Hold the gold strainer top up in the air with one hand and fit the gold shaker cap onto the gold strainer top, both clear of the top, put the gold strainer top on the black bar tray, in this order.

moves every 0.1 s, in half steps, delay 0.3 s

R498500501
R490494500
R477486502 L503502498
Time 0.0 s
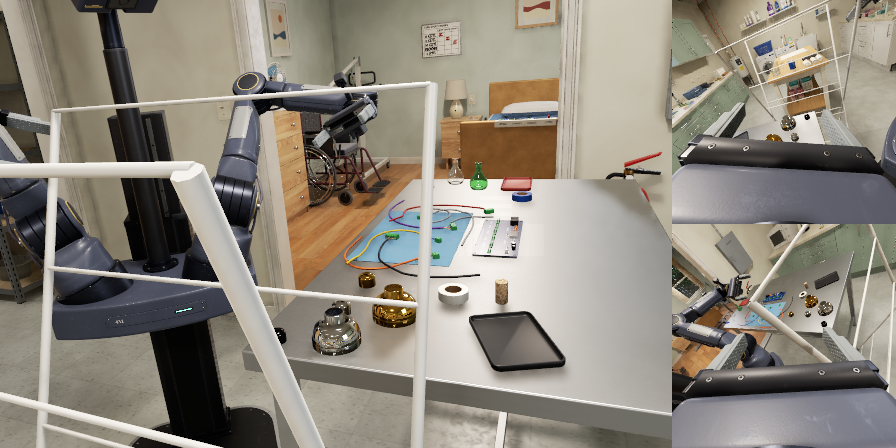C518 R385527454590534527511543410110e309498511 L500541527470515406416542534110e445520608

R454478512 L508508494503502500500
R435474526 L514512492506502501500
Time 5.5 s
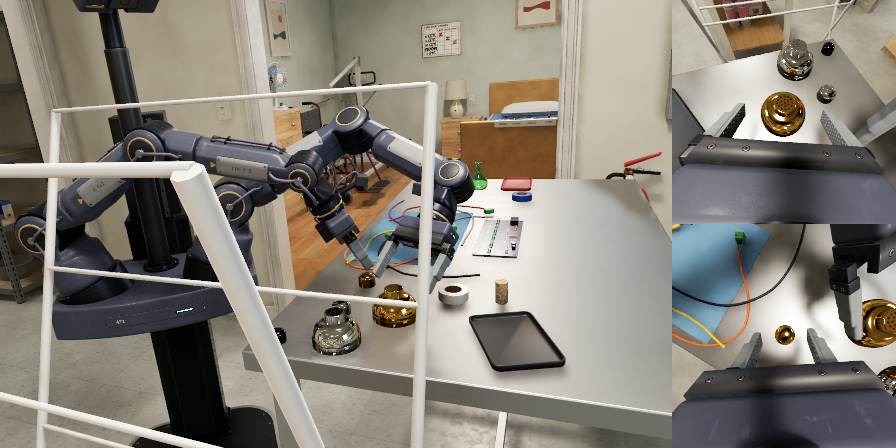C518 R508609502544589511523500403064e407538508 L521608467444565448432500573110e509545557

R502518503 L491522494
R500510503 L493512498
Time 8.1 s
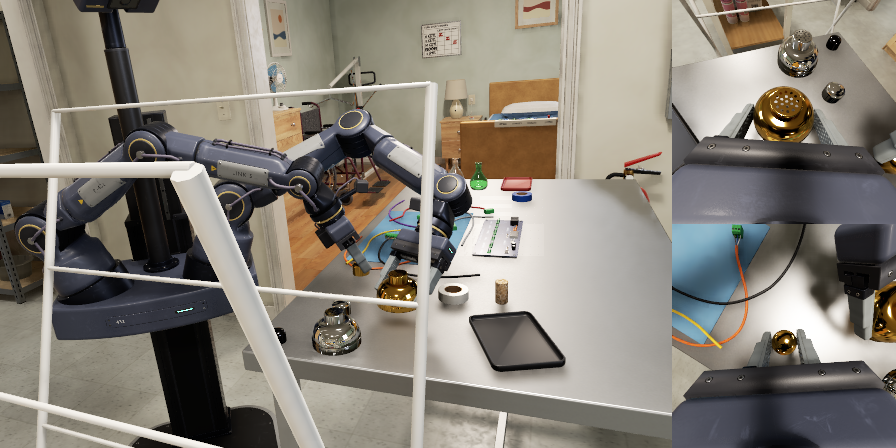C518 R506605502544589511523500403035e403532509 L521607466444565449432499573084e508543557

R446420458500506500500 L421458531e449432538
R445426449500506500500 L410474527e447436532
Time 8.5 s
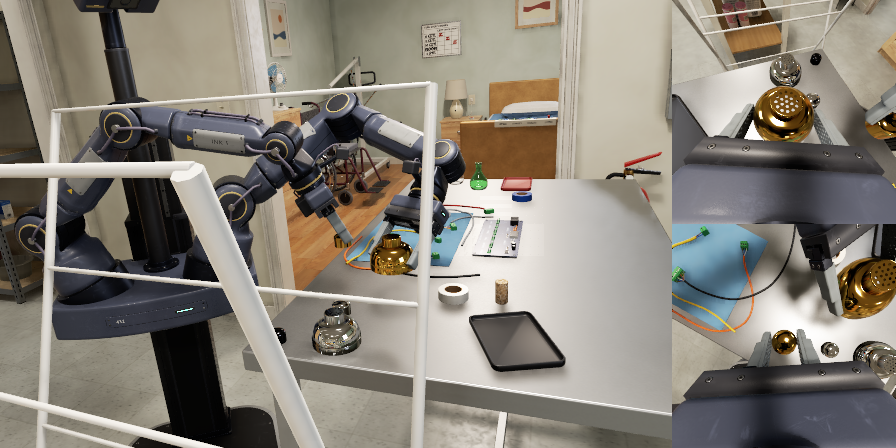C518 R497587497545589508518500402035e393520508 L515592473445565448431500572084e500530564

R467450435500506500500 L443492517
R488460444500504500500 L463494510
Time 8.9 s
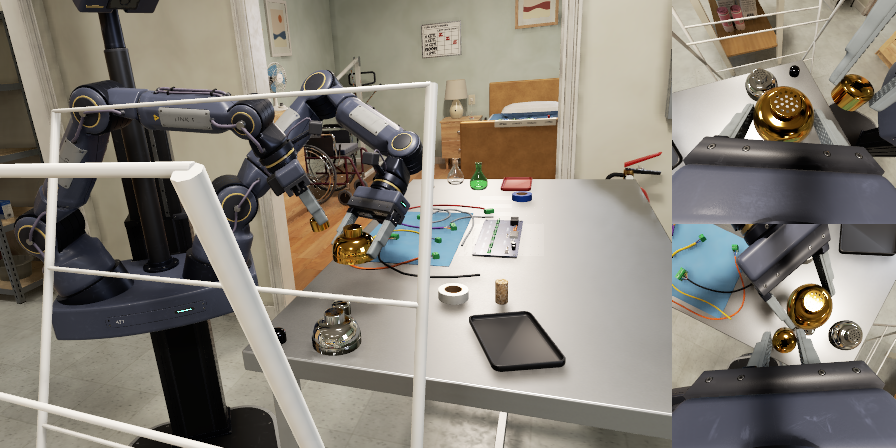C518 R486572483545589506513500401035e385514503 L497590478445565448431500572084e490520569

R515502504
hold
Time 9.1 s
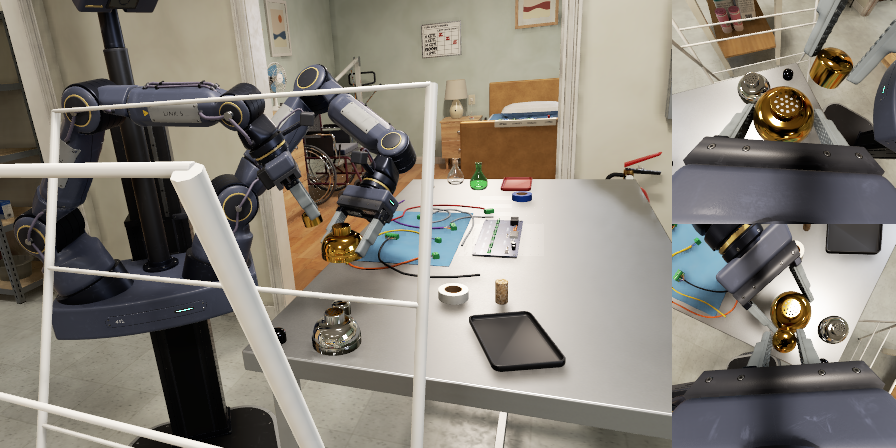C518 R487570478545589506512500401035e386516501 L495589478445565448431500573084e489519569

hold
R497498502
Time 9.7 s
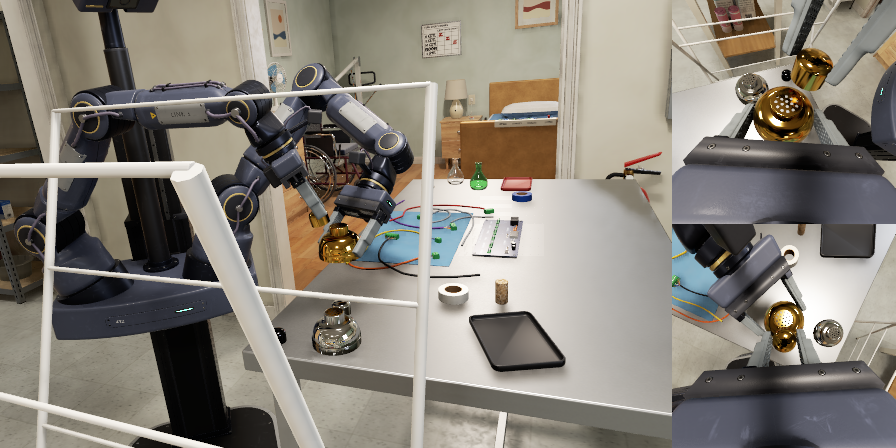C518 R489571478545589505512500401035e388517501 L495589478445565448431500572084e488519569

R456502508497498520500 L456506508500502500500
R450502510497498522500 L452506509500504500500
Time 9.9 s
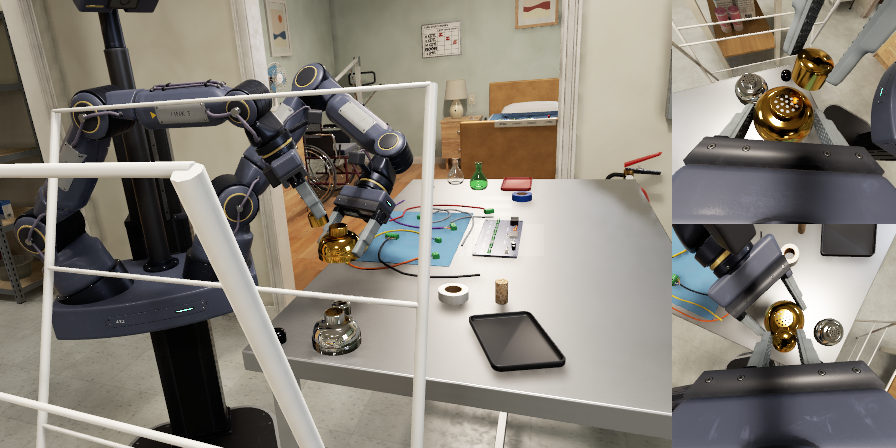C518 R488571479543590505512500401035e388517502 L494590478445565447431500572084e488518569

R450502507498496524500 L454506509500504500500
R462502506497498520500 L463504507
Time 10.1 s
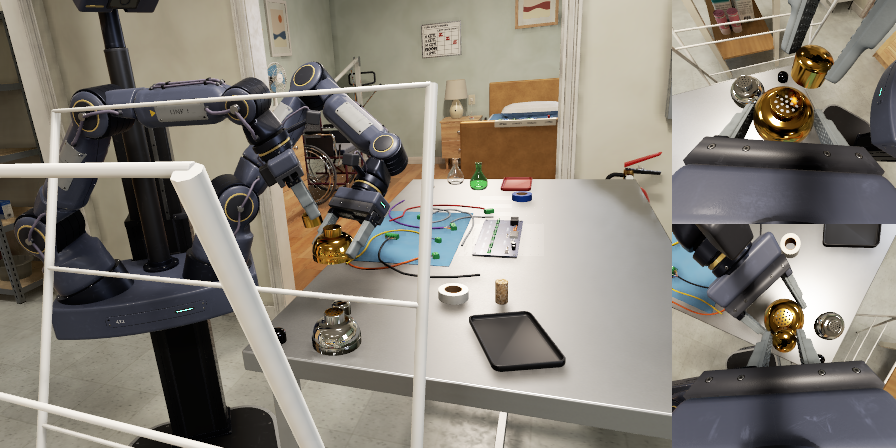C518 R484571479537593504513500401035e388516502 L490591479445565448431500573084e486517570

R474502505498498514500 L476502505500502500500
L488500504
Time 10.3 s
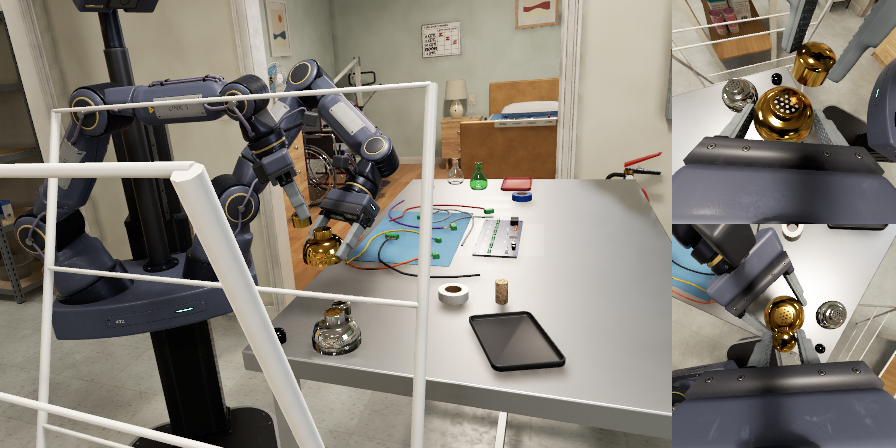C518 R479571480529596504514500401035e387516503 L485591480444565448432500574084e484516570

hold
L497498502
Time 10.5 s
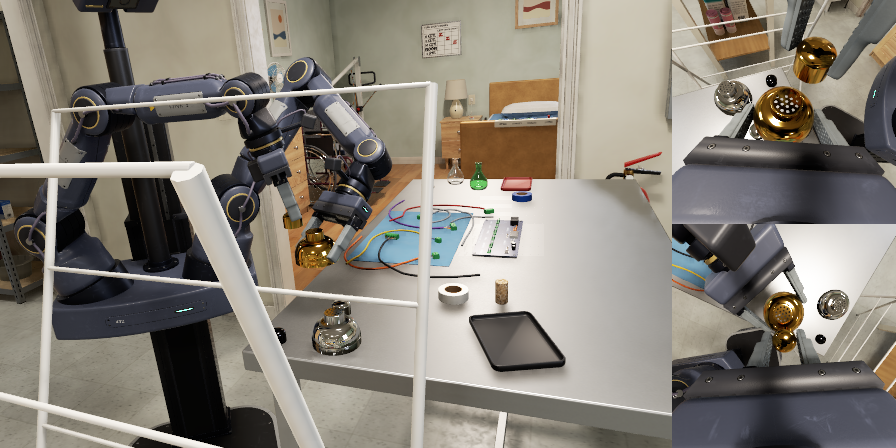C518 R476571480524597503514500401035e388516504 L482592480444565449433500574084e483515570

hold
R498498501
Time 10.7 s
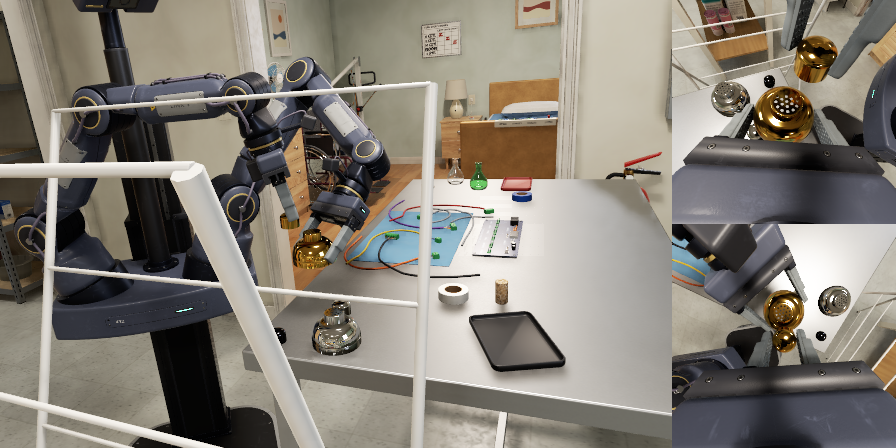C518 R476572480523597503515500401035e388516504 L482592480443565449433500574084e483515570

R511498504
R525498507499500498500
R535502507
R536506508
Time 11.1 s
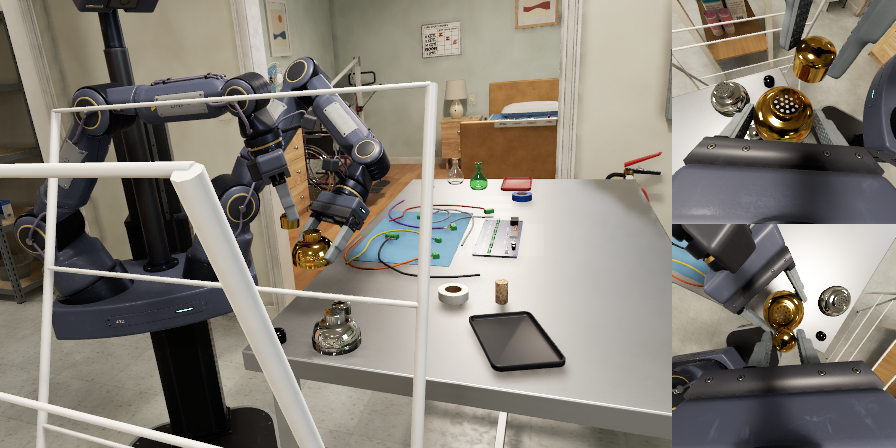C518 R477571480523597503515500401035e389517504 L482592480443565449433500574084e483515570

R529508506
R518510504
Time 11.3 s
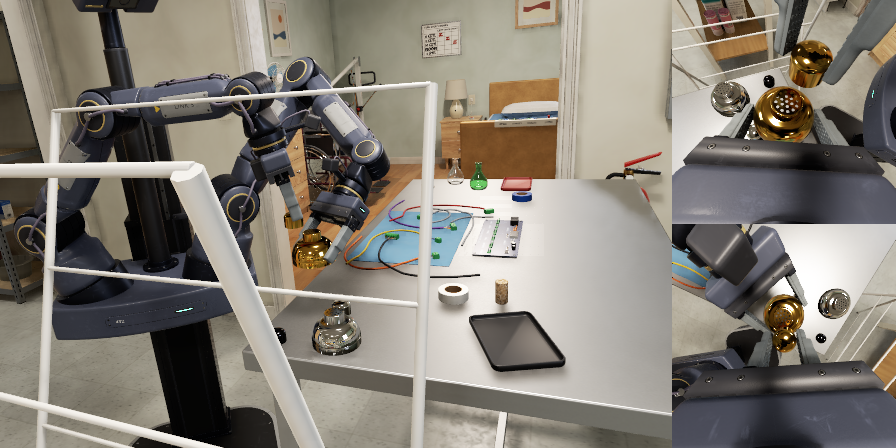C518 R480572481523597503515499401035e392520504 L482592480443565449433500574084e483515570

R507510502
R500508503
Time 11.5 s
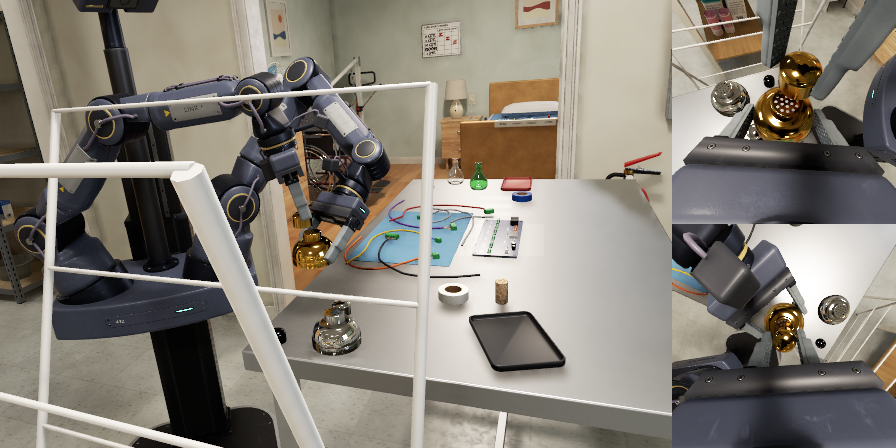C518 R484573481523597503515499401035e396524504 L482592480443565449433500574084e483515570

R497508502
R497506502
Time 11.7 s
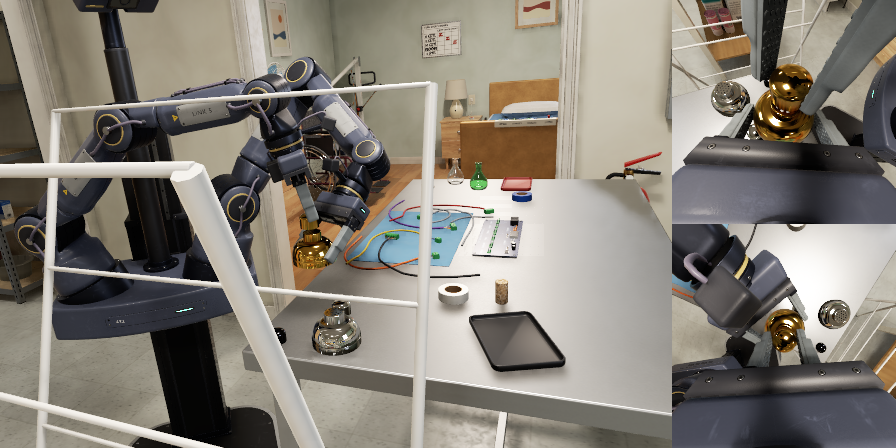C518 R485574482523597503515499401035e397525504 L482592480443565449433500574084e483515570

R497506502
R497504502
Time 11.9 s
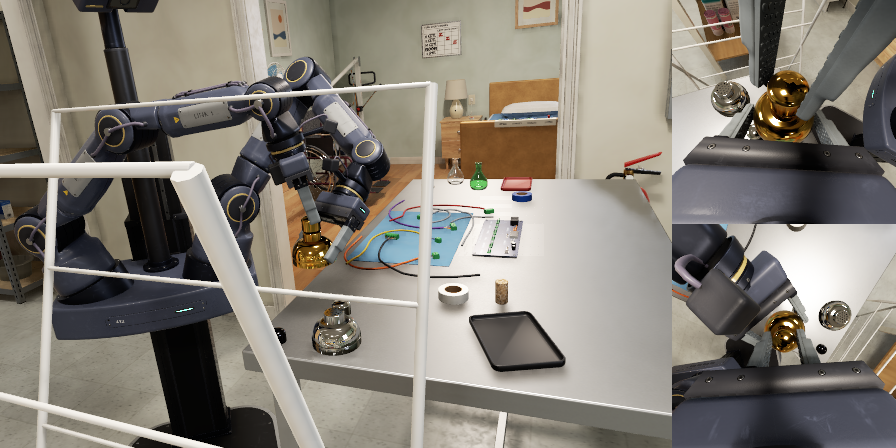C518 R485575482523597503515499401035e397525504 L482592480443565449433500574084e483515570

hold
R498500501
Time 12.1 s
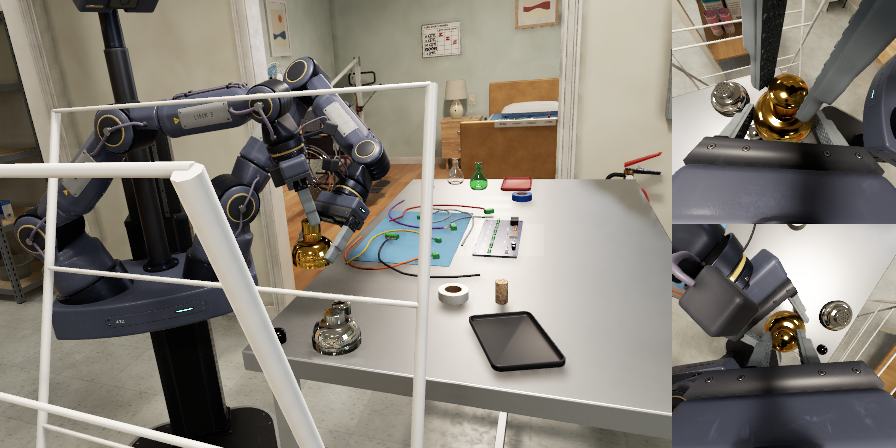C518 R485576482523597503515499401035e397525504 L482592480443565449433500574084e483515570

hold
hold
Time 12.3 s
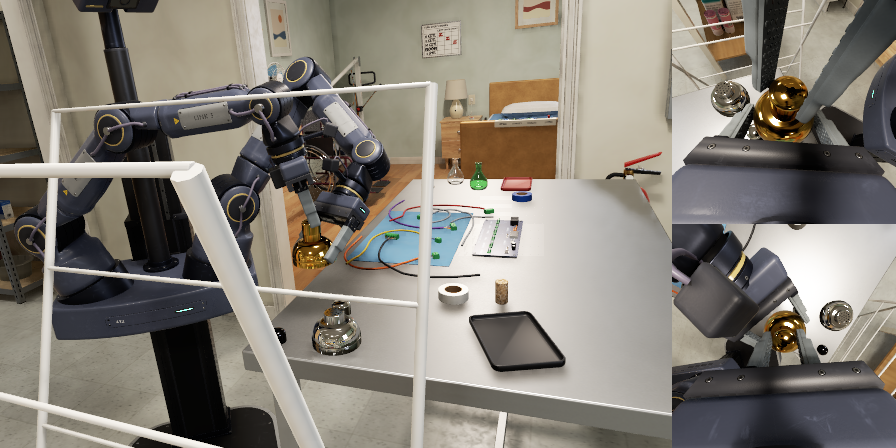C518 R485576482523597503515499401035e397525504 L482592480443565449433500574084e483515570

R497504502
R497508502
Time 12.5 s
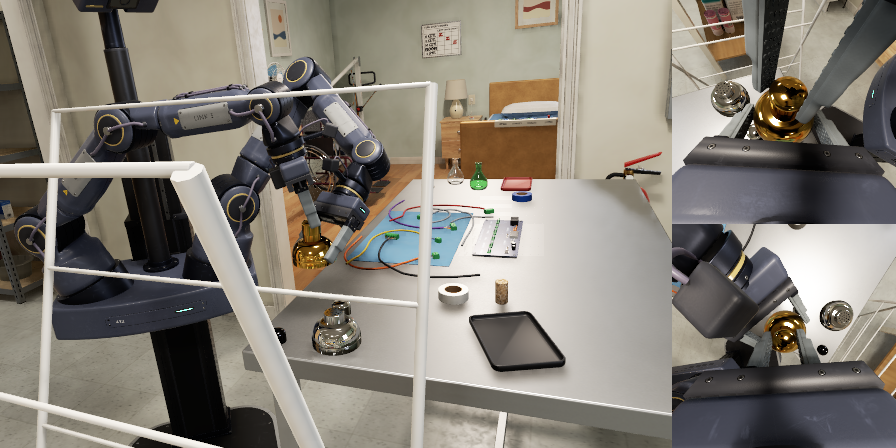C518 R485576482523597503515500401035e397525504 L482592480443565449433500574084e483515570

R498514501
R498520501
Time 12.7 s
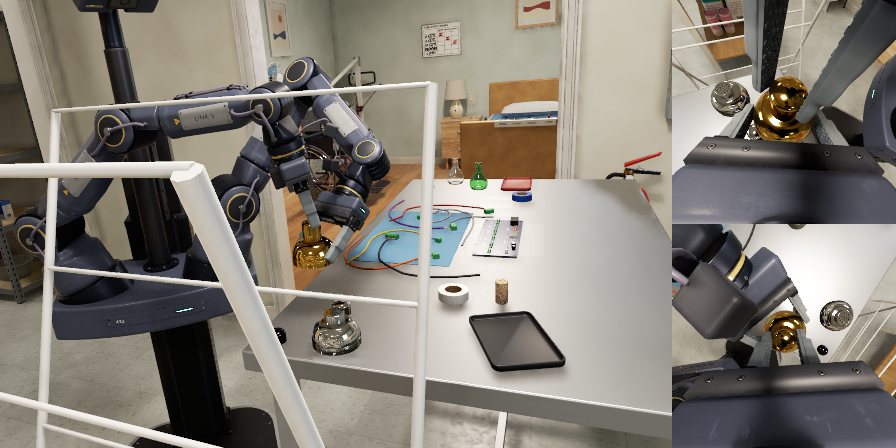C518 R485576482523597503515500401035e397525504 L482592480443565449433500574084e483515570

R497524500
R496526501
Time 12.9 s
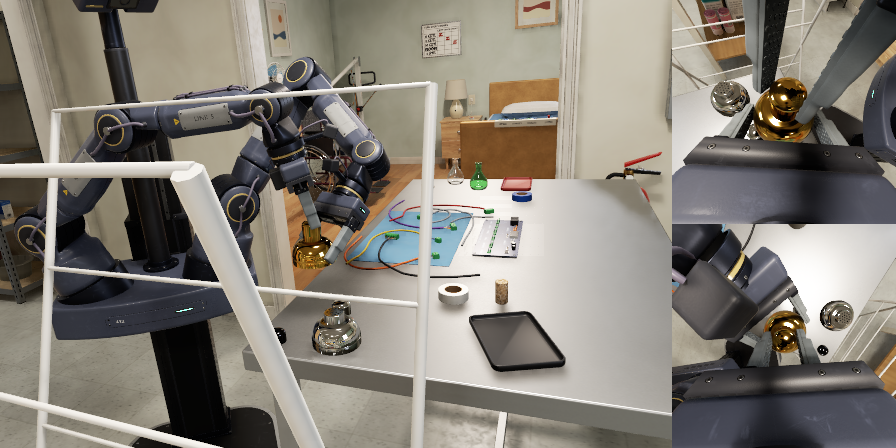C518 R485577482523597503515499401035e397525504 L482592480443565449433500574084e483515570

R496524501
R497520502 L498492501500500500490
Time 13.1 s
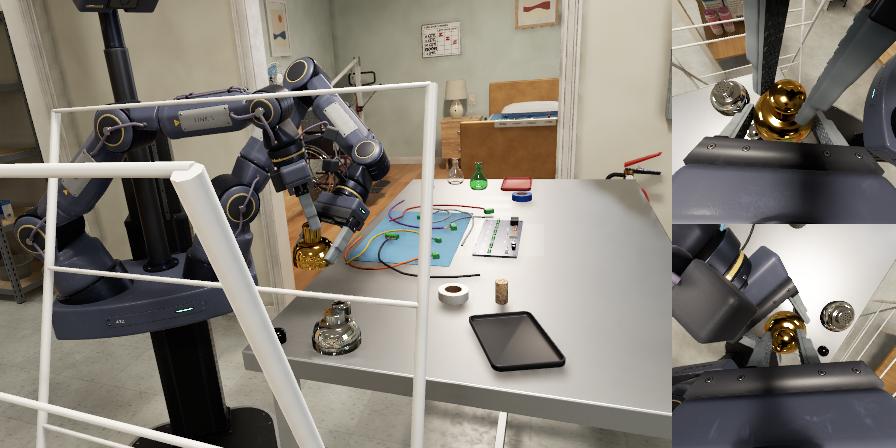C518 R485578482524597503515499401035e396525504 L482593480444565449433500574084e484515570

L498492501500500500490
R496512501 L498490501498500501490
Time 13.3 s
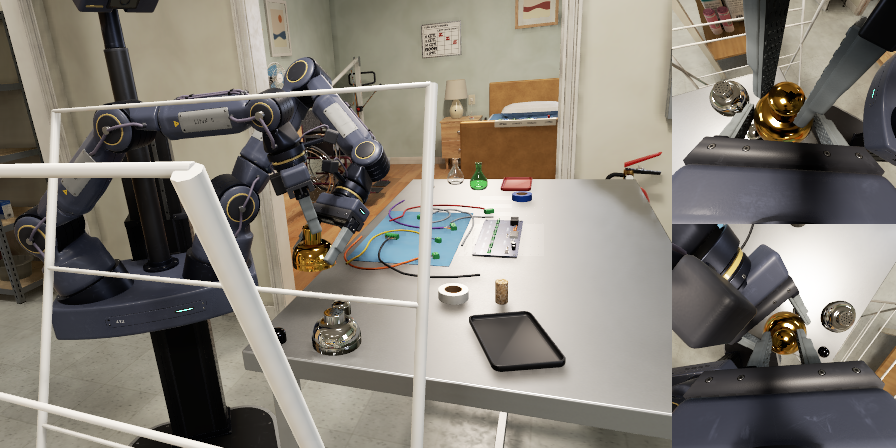C518 R485580482524597503515499401036e396524504 L482593480443565449433500574084e484515570

R497504502
R497498502
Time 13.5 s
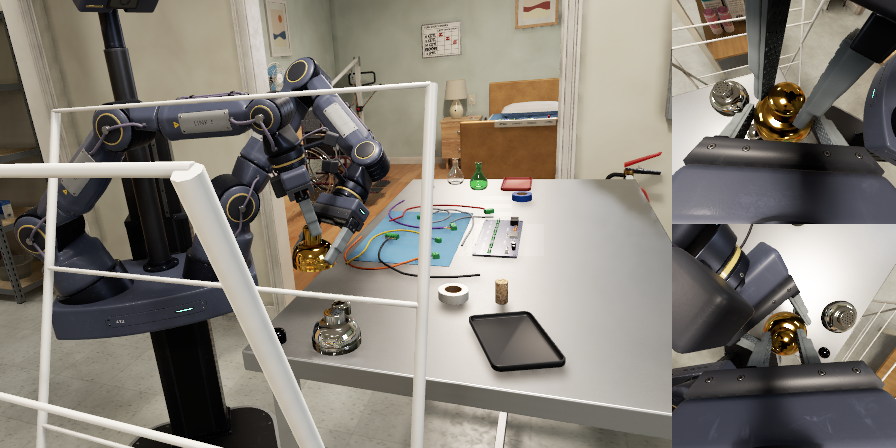C518 R485580482524597503515499401036e396524504 L482593480444566450433500575084e483515570

R497494502
R497494502 L500496503
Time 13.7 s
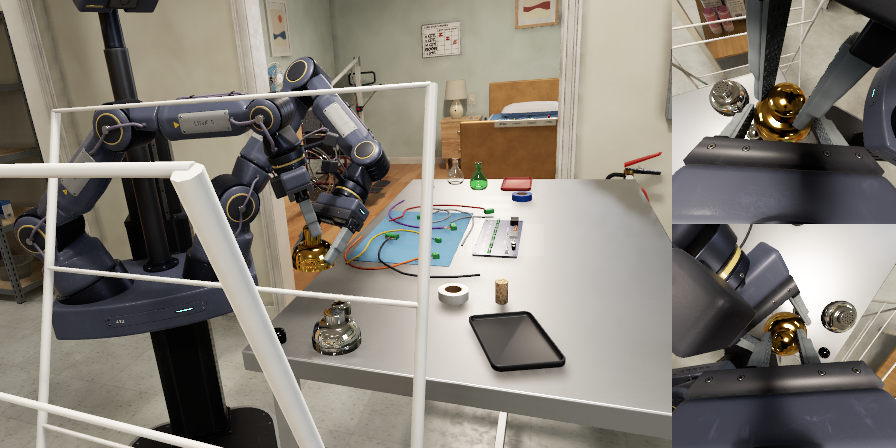C518 R485580482524597503515499401035e396524504 L482592480443565450433500575084e483515570

R497494502
hold
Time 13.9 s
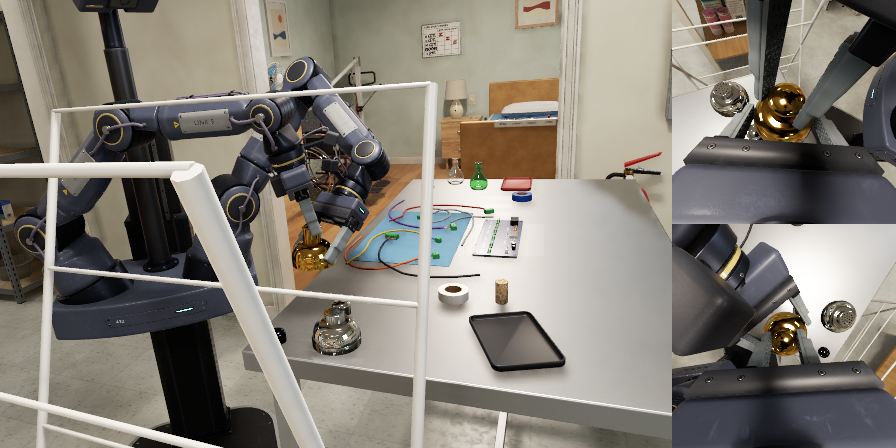C518 R485579482524597503515499401035e396525504 L482592480443565449433500575084e483515570

R496496501
hold
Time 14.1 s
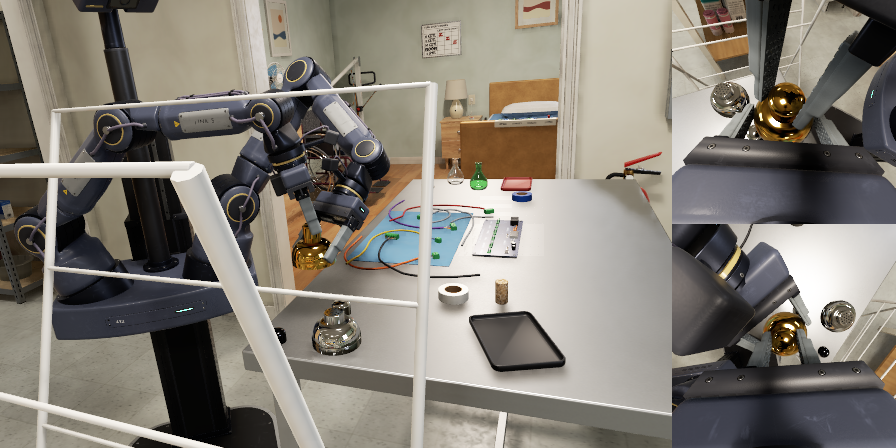C518 R485579482524597503515499401035e397525504 L482592480443565449433500575084e483515570

hold
hold
R497490502
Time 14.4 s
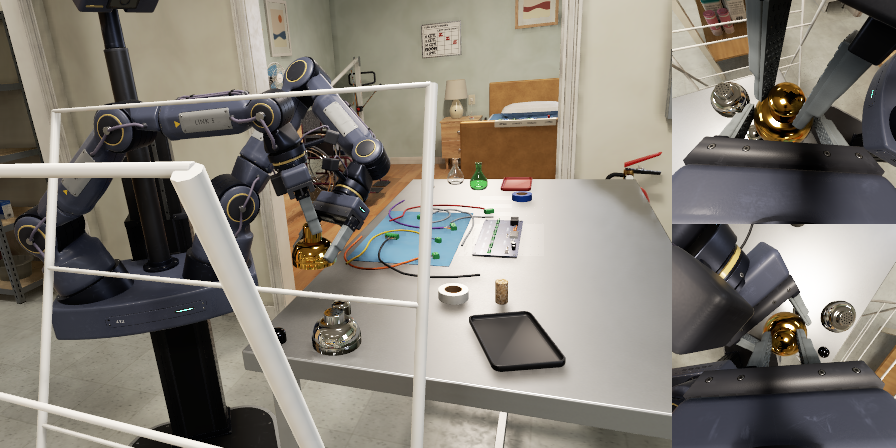C518 R485579482524597503515499401035e397525504 L482592480443565449433500575084e483515570

R497486502
R498480501
R497474502
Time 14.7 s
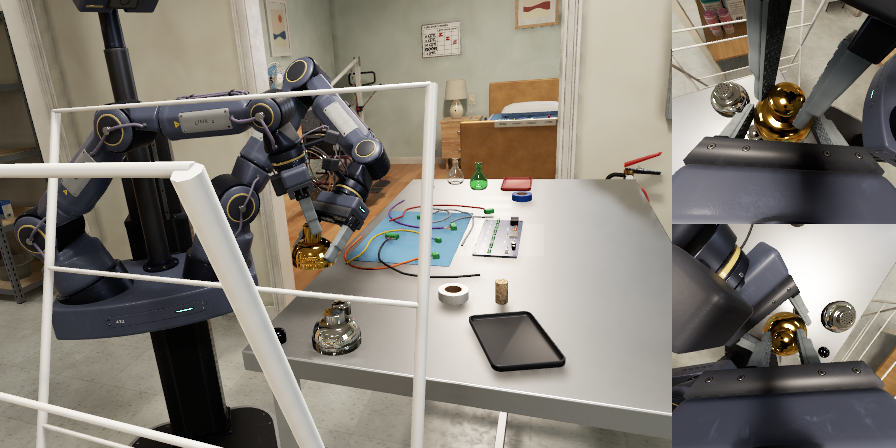C518 R485579482523597503515499401035e397525504 L482592480443564449433500575084e483515570

R491470502
R486472501
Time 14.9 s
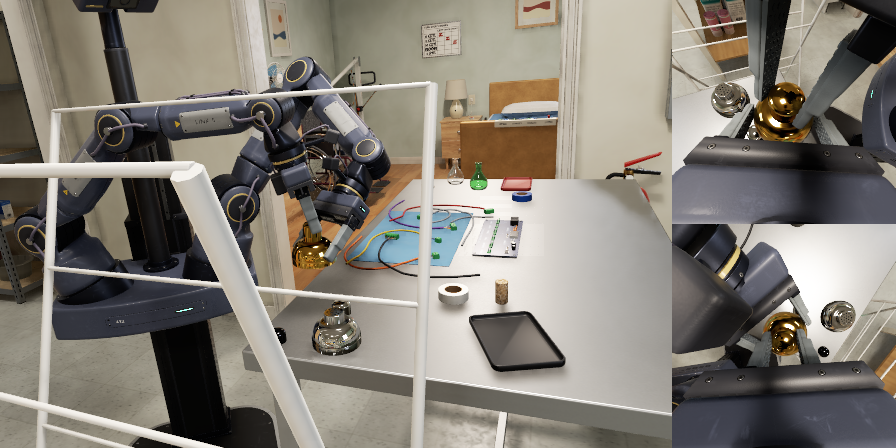C518 R485579482523597503515499401035e397525504 L482591480443564449433500575084e483515570

R470480497
R458496497500500500475
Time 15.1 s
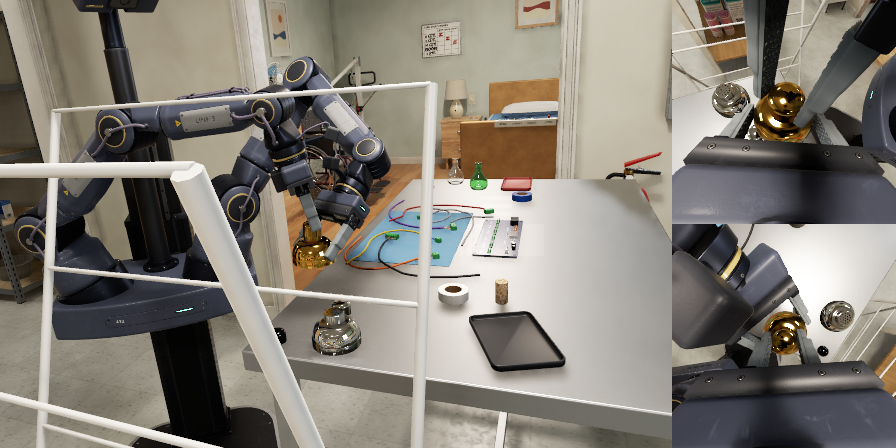C518 R485577482523597503515499401036e397525504 L482591480443564449434500575084e483515570

R465500496
R483500500
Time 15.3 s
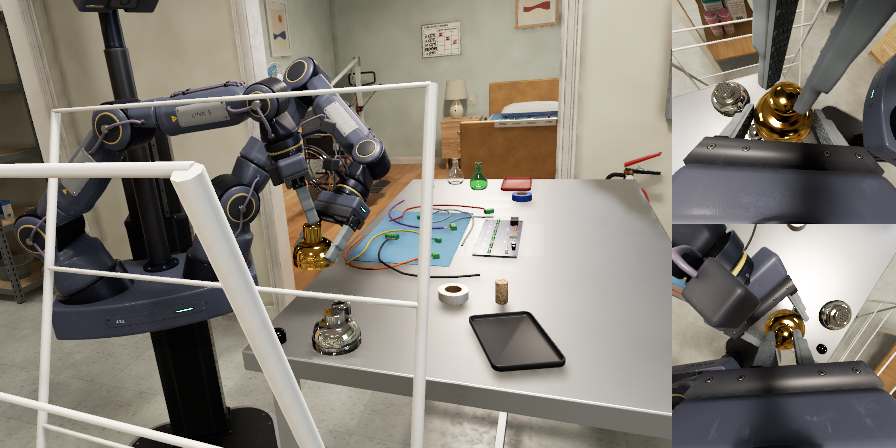C518 R483574481524597503515499401025e394522504 L482592480443565449433500574084e483515570

hold
L498498501
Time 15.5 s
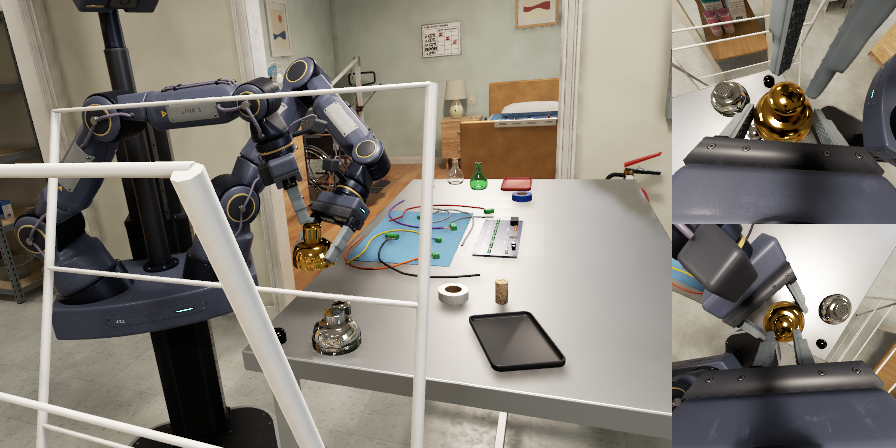C518 R479574481524597503515499401021e390518504 L482592480443565449433500575084e483515570

hold
R497498502500500500540
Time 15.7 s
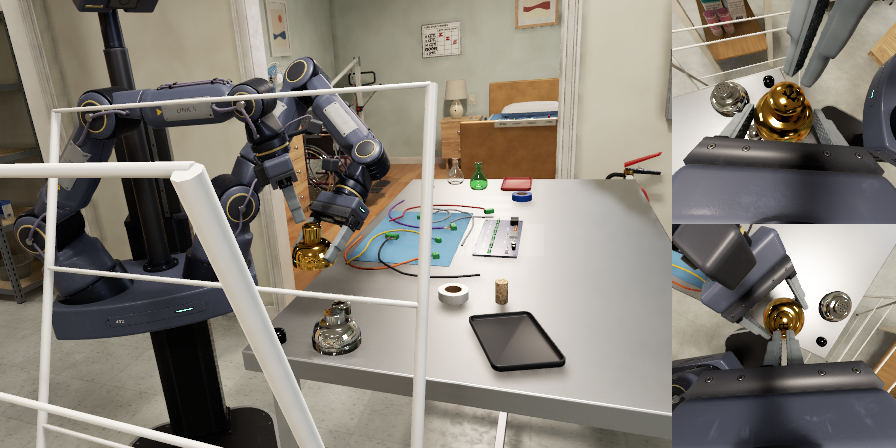C518 R479574481524597503515499401000e390518504 L482592480443565449433500574084e483515570

R497496502500498497540
R500496503501496492540
R504494502502494486540
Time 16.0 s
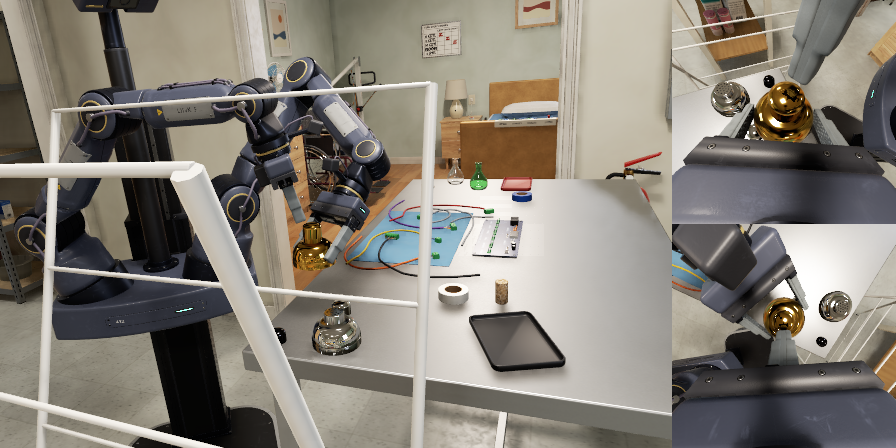C518 R479574481524597503515499401000e390518504 L482592480443565449433500575084e483515570

R508494501504492482534
R511494502504492479500
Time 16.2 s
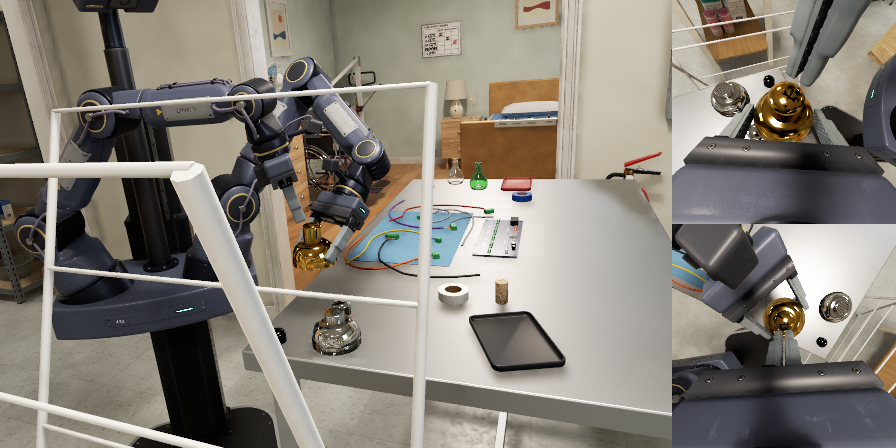C518 R479574481526596504516499401018e389517504 L482592480443565449433500575084e483515570

R512498503504492482500
R514502505503494488500
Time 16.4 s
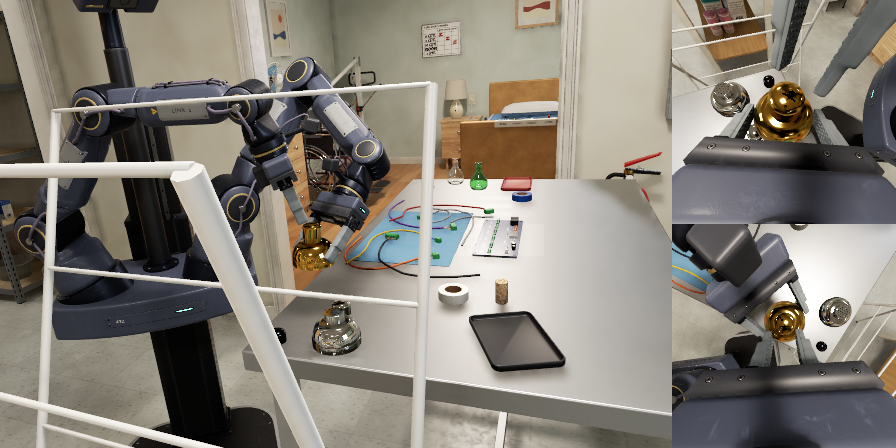C518 R480573481532595506519500402047e387515503 L482592480443565449433500575084e483515570

R512512503502498493500
R511522504
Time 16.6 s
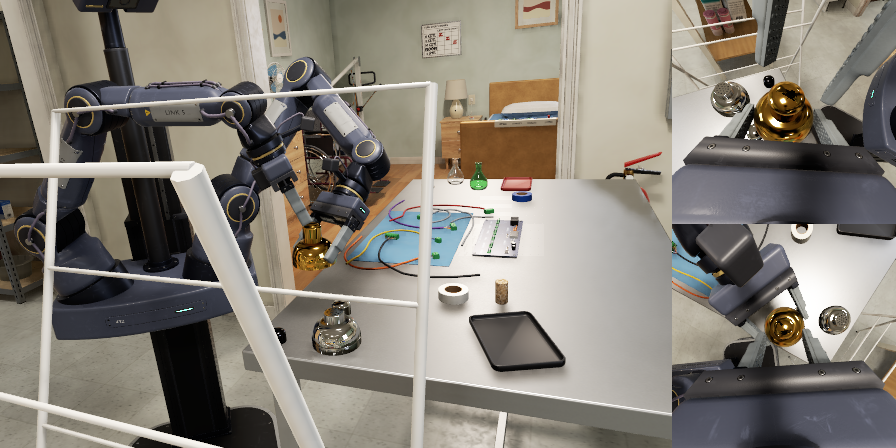C518 R482573481538592508522500402052e385514502 L482592480443565449433500575084e483515570

R509526506
R506526505
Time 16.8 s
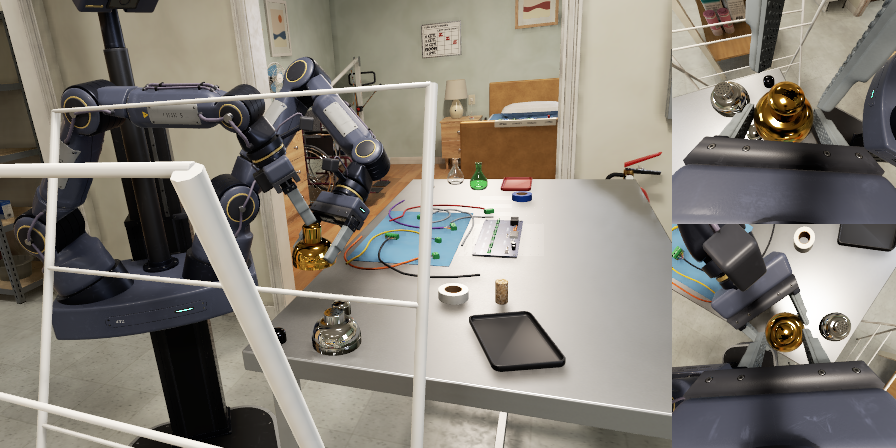C518 R483574481540591509523500403052e385515501 L482592480443565449433500575084e483515570

R502518503
R500512503
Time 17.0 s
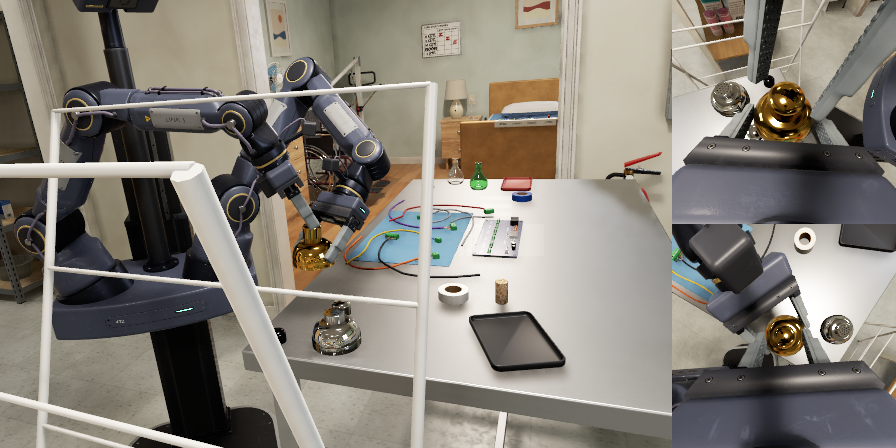C518 R485577482541591510523500403052e386516500 L482592480443565449433500575084e483515570

R498506501
R498502501
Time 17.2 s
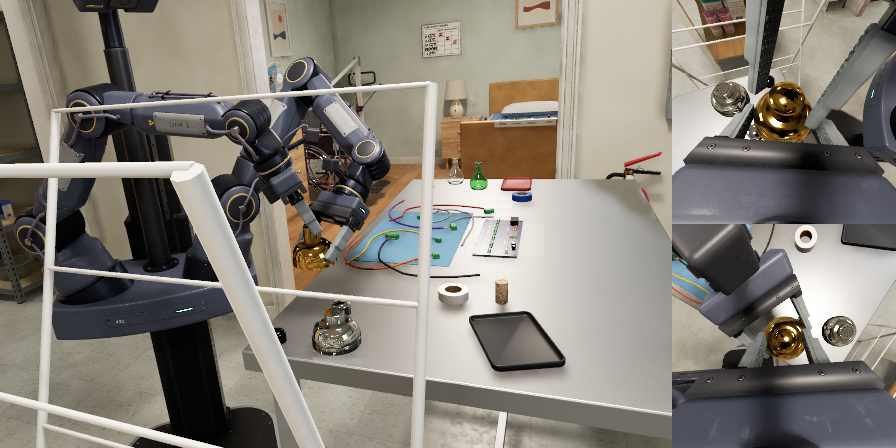C518 R485580482541591510523500403052e387517500 L482592480443565449433500575084e483515570

hold
R498498501499500498460
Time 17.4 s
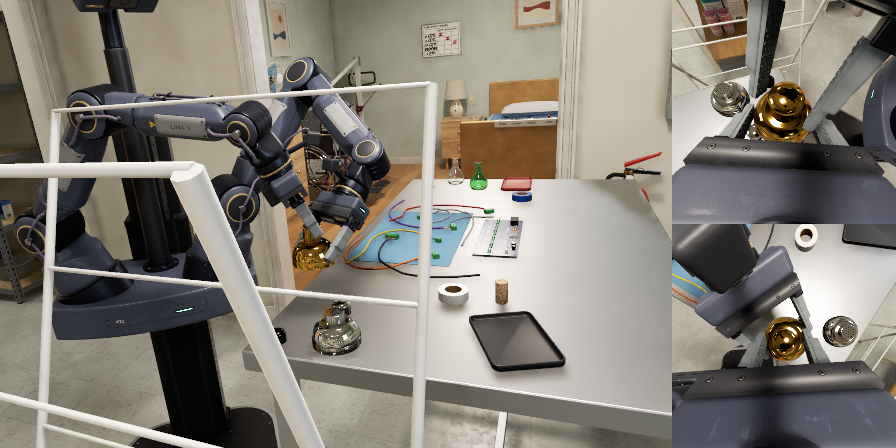C518 R485581482541591510523500403052e387517500 L482592480443565449433500575084e483515570

R498498501499500498460
R497498502500498500460
hold
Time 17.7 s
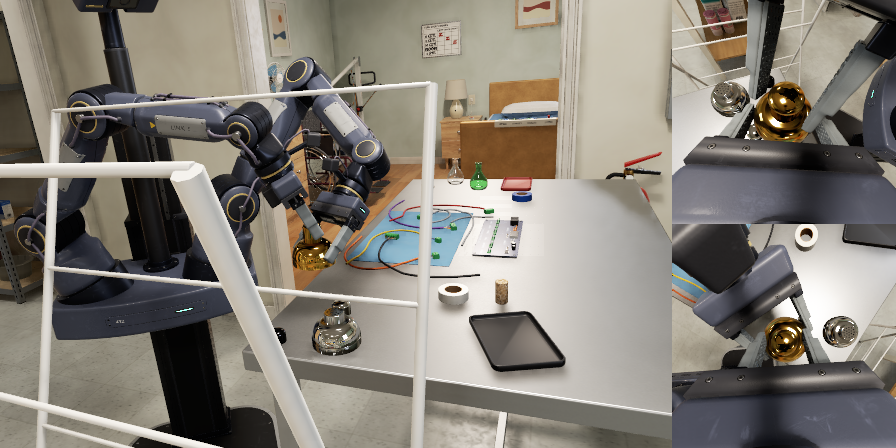C518 R485581482541591510523500403052e387517500 L482592480443565449433500575084e483515570

R497498502500500500500
R498498501500502500460
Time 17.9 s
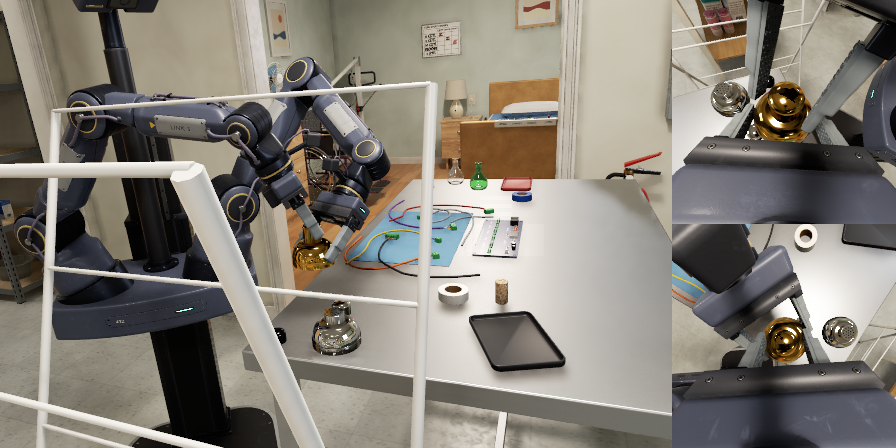C518 R486581482541591509523500403052e387517500 L482592480443565449433500575084e483515570

R498498501500500500490
R498498501500500500490
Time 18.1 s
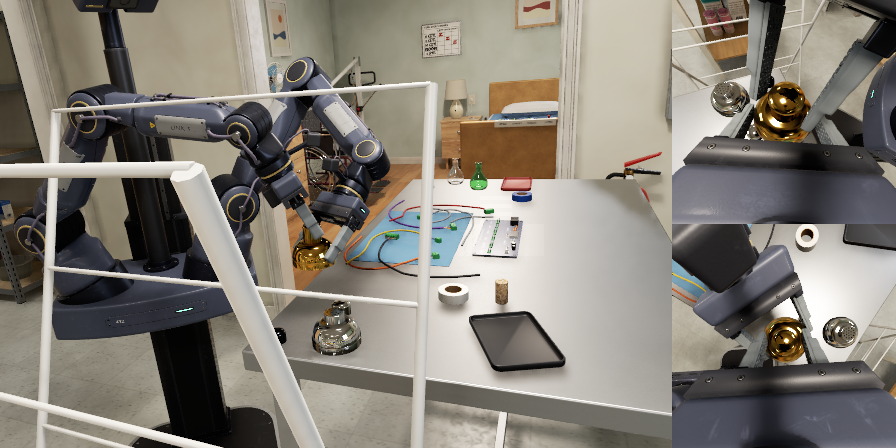C518 R485581482541591510523500403036e387517500 L482592480443565449433500575084e483515570

R497498502500500497490
R497498502501502492500
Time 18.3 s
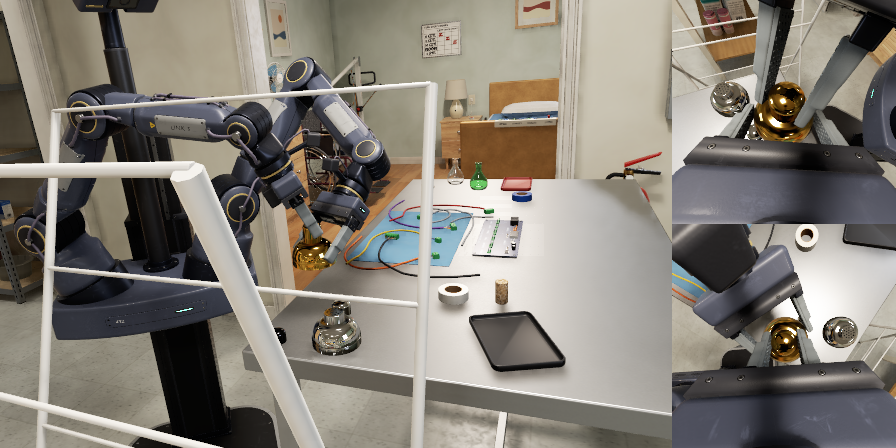C518 R486581482541591510523500403035e387517500 L482592480443565449434500575084e483515570

R497498502502500489500
R496502501
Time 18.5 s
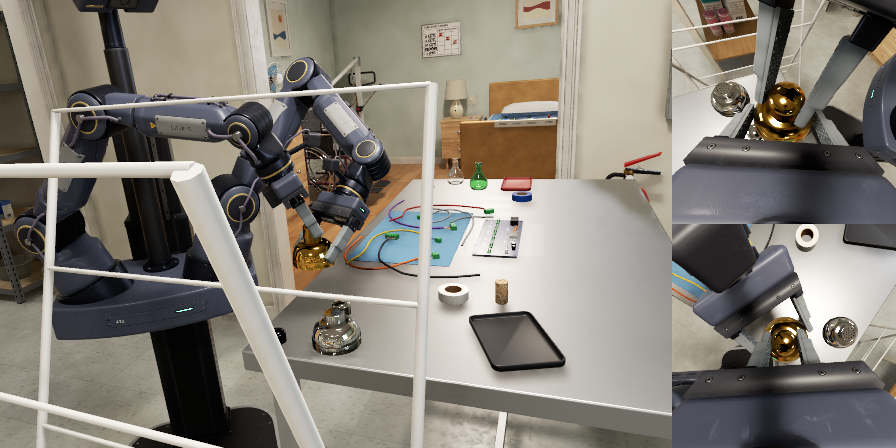C518 R486581482541591510523500403035e387517500 L482592480443565449433500575084e483515570

hold
R498504501
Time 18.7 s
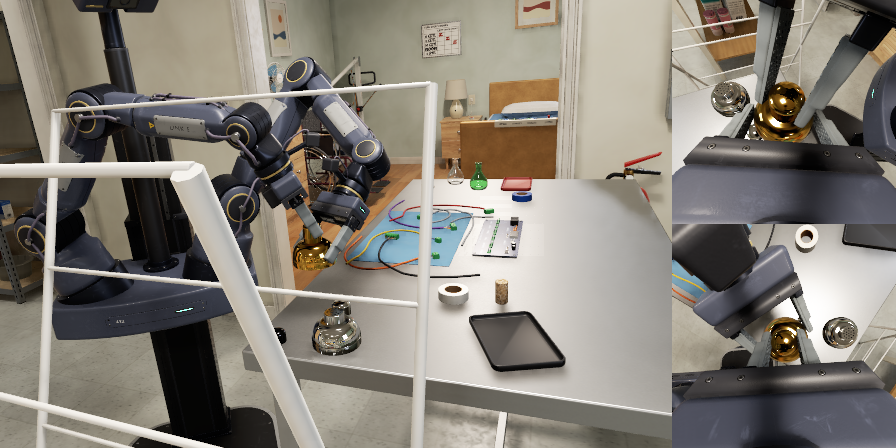C518 R486581482544589510523500403035e385516500 L482592480443565449434500575084e483515570

hold
hold
